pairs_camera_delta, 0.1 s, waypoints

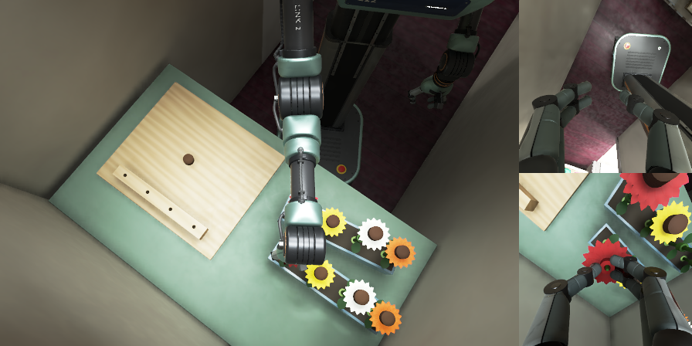R 81 190 911, 0 25 97, 97 -24 6, 11, tips 0 -14 145, 12 14 146, -12 14 146. L 547 -240 1263, 2 26 97, -99 -11 5, 39, tips 0 29 145, 12 -28 147, -12 -28 147. Base. Camera 1168, 1 -25 -97

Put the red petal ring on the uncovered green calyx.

R: position x=+0 y=+0 z=+0 rotation rx=-0.1 ry=+0.0 rz=+0.0 grip=-11 thumb thumb_x=+0 thumb_y=+1 thumb_z=-1 index index_x=+0 index_y=-1 index_z=-1 middle middle_x=+0 middle_y=-1 middle_z=-1 | L: position x=+0 y=-1 z=+0 rotation rx=-0.5 ry=-0.1 rz=+0.0 grip=+1 thumb thumb_x=+0 thumb_y=+1 thumb_z=+1 index index_x=+0 index_y=+0 index_z=+0 middle middle_x=+0 middle_y=+0 middle_z=+0 | base forward=+0 left=+0 turn_left=+0.0
